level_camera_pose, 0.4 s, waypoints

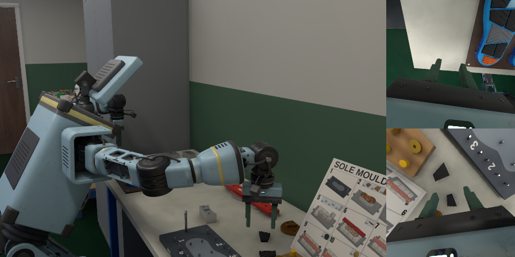R 195 507 1016, -1 100 0, -99 -1 16, 61. L -376 459 1812, 1 100 0, 29 0 -96, 44. Base. Camera 584, 0 21 98, 100 1 0
R549627504499600500401499516061 L406615703501600500529500404044 B500500500

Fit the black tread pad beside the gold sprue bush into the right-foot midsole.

R553635496500600499401500516061
